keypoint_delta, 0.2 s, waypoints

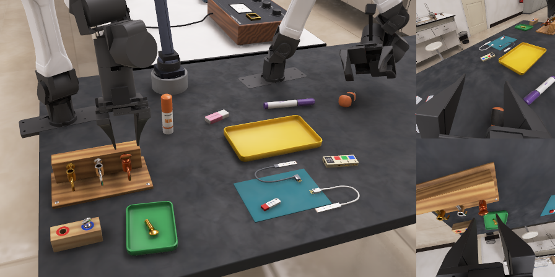R -149 458 633, 11 93 -35, 96 -1 27, 39. L 378 430 908, -32 34 -88, -85 31 43, 75. Camera 552, 1 58 82, 100 -1 0

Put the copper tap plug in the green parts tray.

R501514497506500501494500499
